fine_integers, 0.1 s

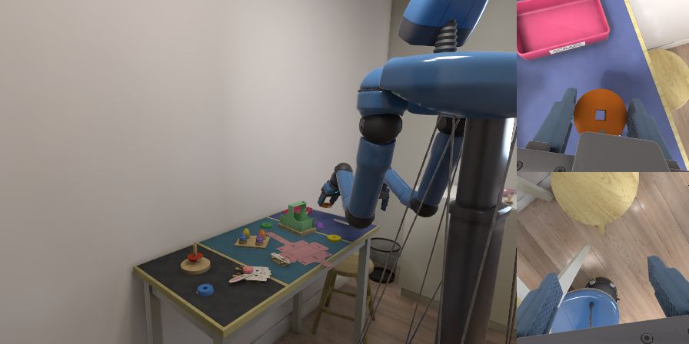R 488 -366 32, 14 -3 -99, -18 -98 1, 94. L 570 -80 98, 56 -13 -82, -22 -97 0, 57. Base. Camera -504 1023 554, 82 -54 -20, -55 -84 0
48763,-36565,3195,31021,-2749,2228,9400,57041,-8004,9777,29176,-3316,9201,5684,0,0,0

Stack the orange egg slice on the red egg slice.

48776,-36550,3224,31014,-2748,2232,9400,56055,-4374,13544,29362,-2690,9255,5297,2,-8,0
